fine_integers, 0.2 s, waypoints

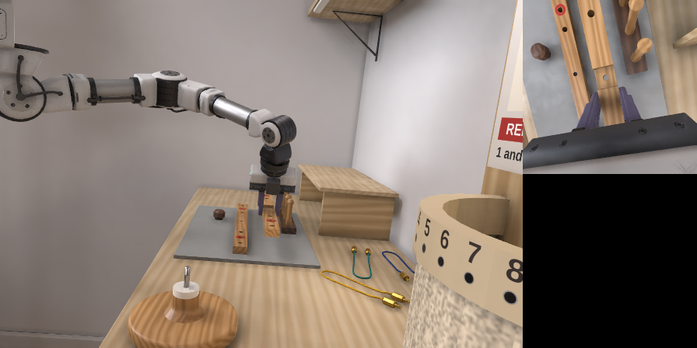R 793 -220 79, 19 31 -93, 87 -50 1, 31. Base. Camera 247 -1033 331, 53 83 -16, 85 -52 9
79334,-22024,7868,-25256,-14692,-4815,3132,0,0,0

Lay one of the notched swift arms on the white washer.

77816,-22095,11004,-26272,-13139,-4941,2023,-2,0,0
